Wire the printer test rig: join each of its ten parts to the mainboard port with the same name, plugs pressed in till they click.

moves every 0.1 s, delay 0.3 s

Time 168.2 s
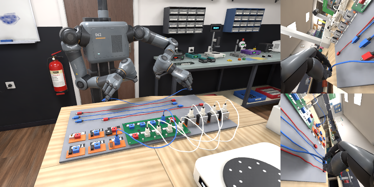C524 R453591438444581482493473404001t515534623i524558624m506545563r486543556e405592500 L571589472556582511444528578001t515466623i524443625m506455563r486457556e558543572

R493485479500505486500e505499488 L485486483491492513500
R492487478499505487500e502500486 L484489482491492512500
R492489477499506487500e500499484 L484491482491492512500
R491491477499506487500e499499485 L483494481490491511500
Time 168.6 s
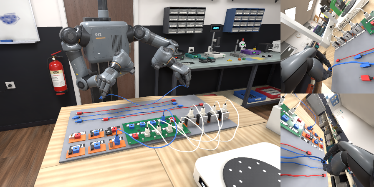C524 R452583430461591486479477405001t515534623i524558624m506545563r486543556e408591496 L565582466536593504430524567001t515466623i524443625m506455563r486457556e558546568

R491492477498507487500e497499485 L483496481490490511500
R490494476498507487500e496499486 L483498481490490510500
R490495476498507487500e497499490 L483498480490490510500
R490496477498507488500t502510497i499490497e497499490 L482499481490489509500t502489497
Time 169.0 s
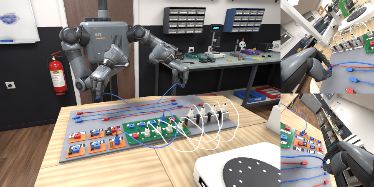C524 R449579420479597488466481408001t515534623i524558624m506545563r486543556e409591489 L556579457519598494418519554001t515466623i524443625m506455563r486457556e556554560

R490495477498507488500e495499487 L482499481490489509500
R490496476498507488500e497498490 L482500481490489508500
R491496476497508488500 L481500481490488508500
R491496477497508488500 L481499481489488507500
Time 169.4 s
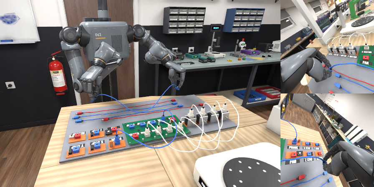C524 R445577409497599486453486413001t515535623i524558625m506545563r486543556e408590484 L548578448506598481408513537001t514466623i524443625m506455563r486457556e552562550

R491496477497508488500 L482500481490488507500t504488496i499512495
R491496477497509488500 L481500481490487507500t504489497i499510496
R491497477496509489500e498498490 L481500480490486506500e483510476
R491497477496509489500e491499487 L481500480491486506500t504487496i499513495e483507475
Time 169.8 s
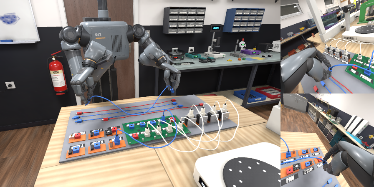C524 R441575399514597482441494420000t514535622i524558625m506545563r486543556e408590481 L540578439499594466402506518001t514466623i524443625m506455563r486457556e545569540

R491496477496509489500e495498488 L480500480491487505500t503489497i499511496
R491496477497510490500e496497488 L479500480491486505500
R491497478497510490500e493497487 L480501481491485505500t504489497
R492497478496510490500e490497487 L480503481491486504500
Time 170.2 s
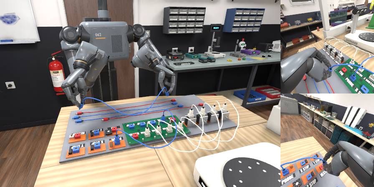C524 R438573388528593474430501429000t514535622i524558625m506545563r486543556e408589477 L532578430499588452400497497000t514466623i524443625m506455563r486457556e537574530

R492496477496511491500e489496486 L480506481492486504500
R492496477496511491500e490495485 L481509481492485504500
R492497478496511491500e490496486 L482513482492484503500
R492497478496511492500e491495486 L484517484492484503500
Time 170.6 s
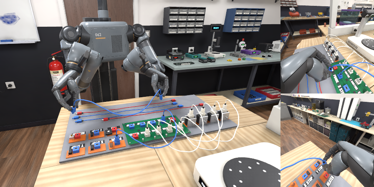C524 R434572377537586465420509440000t514535622i524558625m506545563r486543556e405587471 L523579421505581441404489476001t514466623i524442625m506455563r486457556e527576519

R493496478496511492500e492494486 L485520486493485503500
R493496478496512492500e498494488 L488524489494487502500
R494497480496511493500 L490525492495490502500
R495497484497509495500 L494522494
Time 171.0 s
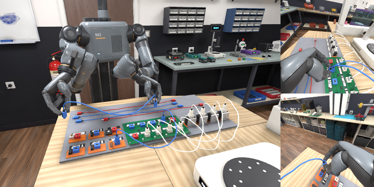C524 R431570367540579453413517454000t514535622i524558625m506545563r486543556e401585464 L515586413516574435413480455001t514466623i524442625m506455563r486457556e516577511

R497498489498506497500 L496517496
R499498495498503498500 L498509499500500500500
hold
hold
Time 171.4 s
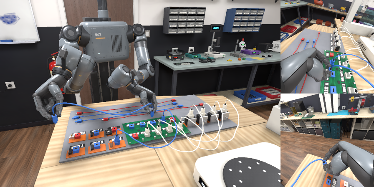C524 R428568358540572444409524466000t514535622i524558625m506545563r486543556e402583460 L512596409523571433419475446001t514466623i524442625m506455563r486457556e508577508

R500500500
hold
R500500500
hold
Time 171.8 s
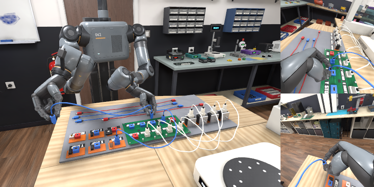C524 R428568358540571442409525467000t514535622i524558625m506545563r486543556e402582459 L511597409523571433419475446001t514466623i524442625m506455563r486457556e508578508

L501500497500498500500
L503501491499497501500
L503502489499497502500
L503501491499497501500
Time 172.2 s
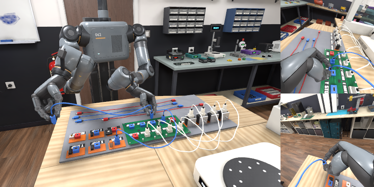C524 R428568357540571442409524467000t514535622i524558625m506545563r486543556e402582459 L511597409523571433419475446001t514466623i524442625m506455563r486457556e508578509

L502501494
L500503498
L499504500500500501500
L500505500
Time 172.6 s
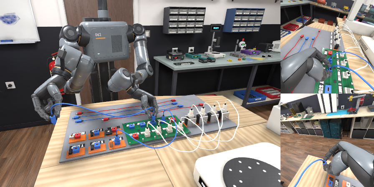C524 R428568357540571442409524467000t514535622i524558625m506545563r486543556e402582459 L513598405525570433423473443001t514466623i524442625m506455563r486457556e506576505

L501506499t503487496i499513495
L501508499500499502500t503484494i499515493
L501509499t504481493i499518492
Lt504479492i498519491
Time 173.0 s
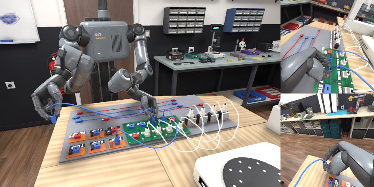C524 R428568358540571442409524467000t514535622i524558625m506545563r486543556e402582459 L513599405525570433423473443001t515466623i524443625m506455563r486457556e505575505

L502507499t505476491i498520491
Lt506475490i498521490
hold
Lt508475490
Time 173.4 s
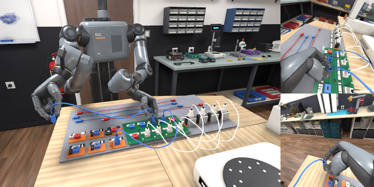C524 R428568358540571442409524467000t514535622i524558625m506545563r486543556e402582460 L513599405525570433424471442000t513466623i524444624m506455563r486457556e505576505

hold
hold
L503506499501499502500
L504504499502498507500
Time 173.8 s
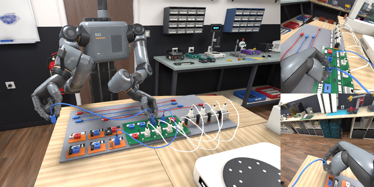C524 R428568358540571442409524467000t514535622i524558625m506545563r486543556e402582460 L513599405524570433424471442000t512465622i524445624m506455563r486457556e505576505

L505503499503497511500e502497497
L504505499502496508500e502496495
L503507499501495504500t509476490e501496495
L503508500501501502500e504500501
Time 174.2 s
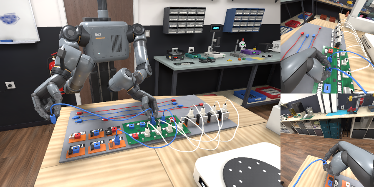C524 R428568358540571442409524467000t514535622i524558625m506545563r486543556e402582459 L513599405521572434427467441000t512465622i524445624m506455563r486457556e504575505

L503509500500506501500e508504507
L503509500501503500500
L502509499502498500500
hold
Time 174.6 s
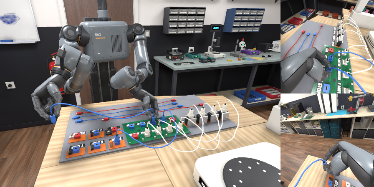C524 R428568358540571442409525467000t514535622i524558625m506545563r486543556e402582459 L513599404518573434429463440000t512465622i524445624m506455563r486457556e506574503

hold
Lt509475490
Rt502509498i499490496
hold
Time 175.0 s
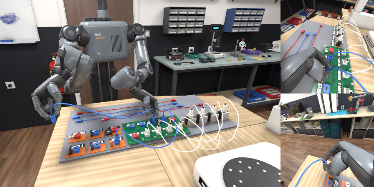C524 R428568358540571442409524467000t514535622i524558625m506545563r486543556e402582460 L513599404518573434429463440000t512466622i524445624m506455563r486457556e506574504

hold
hold
hold
L501510500500498500500
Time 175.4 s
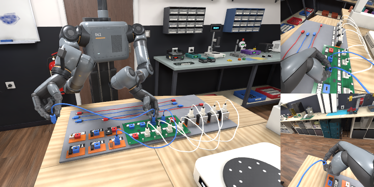C524 R428568358540571442409524467000t513534623i524557624m506545563r486543556e402582459 L514599404518573434429463440000t513466622i524445624m506455563r486457556e506575504

L500511500499496499500
L501513499499496499500
L502515498
Lt506476491i498522489
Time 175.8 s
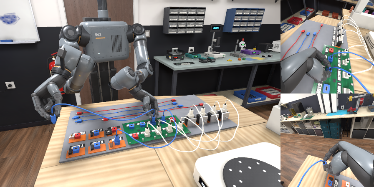C524 R428568358540571442409524467000t513534623i524557624m506545563r486543556e402582459 L513600405520572433430462439000t513466622i524445624m506455563r486457556e506575504

hold
hold
hold
L502510498
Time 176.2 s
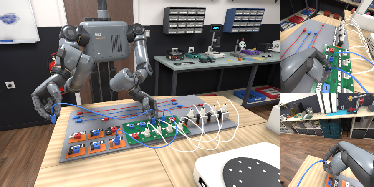C524 R428568358540571442409524467000t513534623i524557624m506545563r486543556e402582459 L513601405522570433431462438000t513466622i524445624m506455563r486457556e505575504

hold
Rt504510497 L502509498503500501500
L502508498
hold
L502510498502499503500
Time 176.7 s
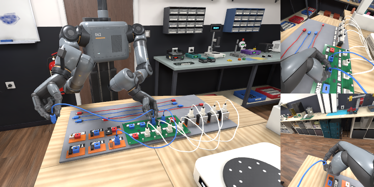C524 R428568358540571442409524467000t513534623i524557624m506545563r486543556e402582459 L513601405522571433432462438000t512466622i524446624m506455563r486457556e505575504

L502512498501497504500
L503514498501496504500
L502514498502499501500
L501513498503503497500
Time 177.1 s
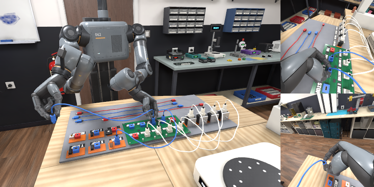C524 R428568358540571442409524467000t514535623i524558624m506545563r486543556e402582459 L513601405521572434433461436000t512466622i524446623m506455563r486457556e505575503

L501513498503504496500
hold
L501513498502501500500
hold
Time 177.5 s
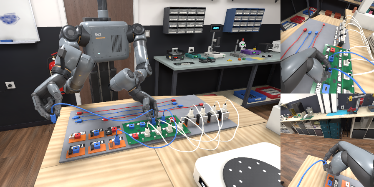C524 R428568358540571442409524467000t514535623i524558624m506545563r486543556e402582459 L513601405522572434433462436000t512467622i524447623m506455563r486457556e505574503

hold
L501508498
L501502499t507476491i498519490
L501500500t503488497i499509496
Lt501500500i500501500
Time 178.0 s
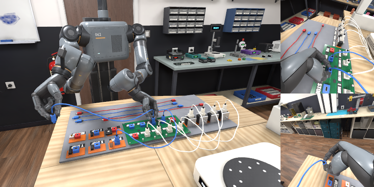C524 R428568358540571442409524467000t514535623i524558624m506545563r486543556e402582459 L513601405523571433431463437000t512467623i524446623m506455563r486457556e505575504

L500501500t501501500i500499500
Lt501502500i500499500
Lt501502500i500498500
Lt500503500i500497500
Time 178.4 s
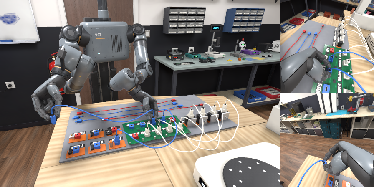C524 R428568357540571442409524467000t514535623i524558624m506545563r486543556e402582459 L514601405522572435431464437002t511468623i524445624m506455563r486457556e505575504

Lt503504500i501493500m500501505r500501504
Lt504502501i501493501m500500506r500503506
Lm500500506r500503507
Lt502500501m500500506r500501506
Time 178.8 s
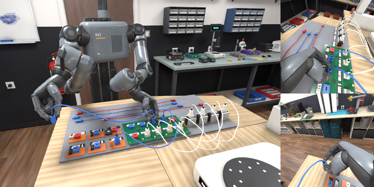C524 R428568357540571442409524467000t514535623i524558624m506545563r486543556e402582459 L513601404522573435431464437005t512471623i524443624m506455563r486457556e505575503

R504503502500502500500e497500499 Li500499500m500501505
R509507506500504500500e494500499 Lt501500500i500499500m500501504r500499503
R515512510500505500500e498501502 L500499501
R520515513500507500500e504502504 L500498503
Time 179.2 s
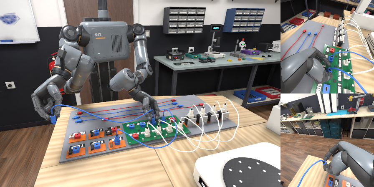C524 R428568357540571442409524467000t514535623i524558624m506545563r486543556e402582459 L513601405522573435431464437011t515473624i525436625m506455570r487460564e505575503

R524518514500508500500e503501502 L499493510500501500500
R524518514500508500500e506501502 L498486519501502499500
R523518514500509500500e512501505 L499483525503506498500
R523519515500509500500 L503485526504512497500
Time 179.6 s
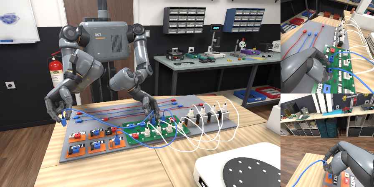C524 R434573361535571439406524475000t514535623i524558624m506545563r486543556e402583460 L513600405522573435431464437010t516473624i525435625m506456574r487460567e505575504

R523520514500508500500 L509490525506516497500
R522521513500508500500 L513493524507516497500
R520522511500508500500 L516494522507516496500
R516523510501507500500 L518496521507516496500t500498500e517505526
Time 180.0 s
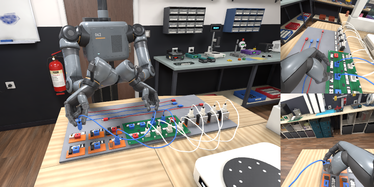C524 R445582368525571434404524489000t514535623i524558624m506545563r486543556e406583462 L514593416515575436422469446011t516473624i525435625m506456574r487459567e510579511

R512521508501505500500 L519497521507516496500t501494500i500504500e517504526
R508516505 L520498521508516496500
R506512503 L521498520508515495500t500494500i499504500
R504510502 L520498519508515495500t500495500i500504500
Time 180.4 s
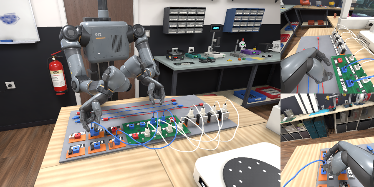C524 R453592372518572432403524500000t514535623i524558624m506545563r486543556e413583466 L521591426504581442409479464009t516472624i525435625m506456574r487459567e519582522

R502507502 L514498514507511497500t500496500i500504500
L506499507t500499500i500501500
Lt500492498i499507498m500500499r500500499
L499501499500500499500t500499500i500502500m500500501r500501500
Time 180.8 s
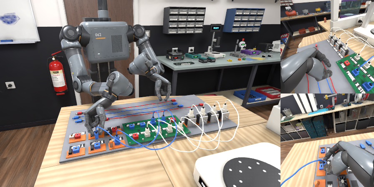C524 R456597374517572432403524501000t514535623i524558624m506545563r486543556e415584467 L529590435498587452402489484000t517465624i525441625m506456574r487459567e529581533

Rt505510497 Lt501493498i500506498m500500499r500500499
Lt501487495i499512495m500500497r500500497
Lt500503501i500499501m500500501r500500501
R500500499 Lm500500502
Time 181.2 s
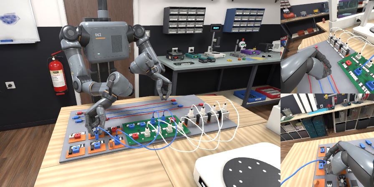C524 R456598374517572432403524501000t514535623i524558624m506545563r486543556e415584468 L530591436497588453402490486000t517461623i524445624m506456574r487460566e530580535

R501501494499502498500 Lr500500502
R502501489498504497500 Lt500502500
R502501489499504497500
R502501491499503497500
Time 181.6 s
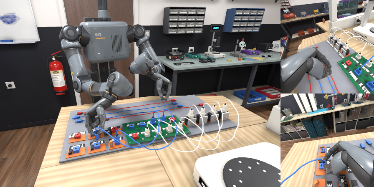C524 R456598374517572432403524501001t515534623i524558624m506545563r486543556e415584467 L530591436498588453402490486000t517461623i524445625m506457574r487460567e530580535

R501502495
R500503499500501500500
R499504500
R500504500
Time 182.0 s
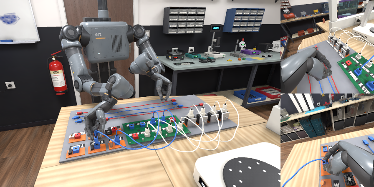C524 R457598369517569430405529506001t515534623i524558624m506545563r486543556e417582465 L530591436498588453402490486000t517463623i524445625m506456575r487460567e530580535

R500506499500500499500
R499507499501501498500t502513496i499488495 L500500500
R499507499501501498500t502516495i499486494
Rt502518494i499484493
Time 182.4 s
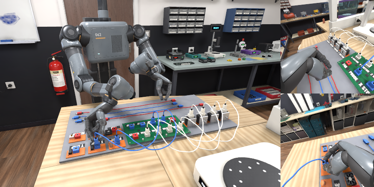C524 R457600369516569430405529507001t516534623i524558624m506545563r486543556e418582465 L530590436498588453402490486000t517463623i524445625m506456575r487460567e530580535

Rt503521493i498482492
Rt504523491i498479490
Rt504524491i498478490
R501506499499501504500t505523491
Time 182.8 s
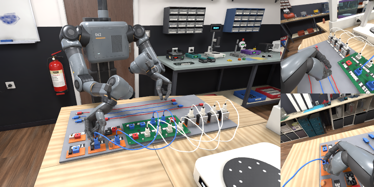C524 R456600369517569429405531508000t515535623i524557624m506545563r486543556e418582465 L530590436498588453402490486000t517463623i524445625m506456575r487460567e530580535

R502506500497503507500i498479490
R501507499499499505500e496500497
R499507498501494502500
R498509498501497499500
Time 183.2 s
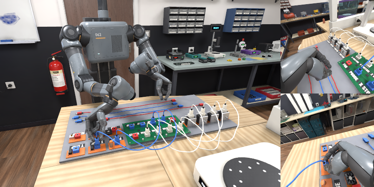C524 R457600369514568428404528508000t512535622i524556624m506545563r486543556e418582465 L530590436498588453402490486000t517463623i524445625m506456575r487460567e530580535

R499510498502504498500t508524491
R499511498502506498500
R499512497502505497500
R498514497503504497500
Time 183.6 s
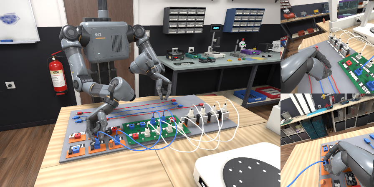C524 R457601369514567427404527506000t512535623i524556624m506545563r486543556e416582465 L530590436498588453402490486000t517463623i524445625m506456575r487460567e530580535

R498513497503503497500
R499512498501500501500
R501511498500496505500
R501511498501496505500
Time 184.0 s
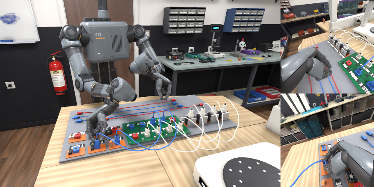C524 R457602369512567427406531513000t513535623i524556624m506545563r486543556e419581464 L530590436498588453402490486000t517463623i524445625m506456575r487460567e530580535

hold
hold
R500505498 L506501503504502498500
R500499499t504518494i499483493 L511500509508504496500
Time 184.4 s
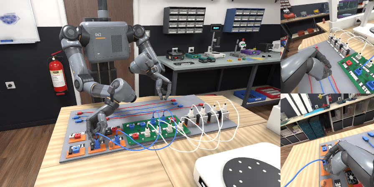C524 R457602369512567426404527509000t514535623i524556624m506545563r486543556e418582465 L530590436498588453402490486000t517463623i524445625m506456575r487460567e530580535

R500499500t502506498i500494498 L513499512509505495500
Rt501499500i500500499 L513499513509506494500e515490506
Rt501498500i500501499 L513499514510506493500
R500500500t501498500i500501500 L513499514510505494500
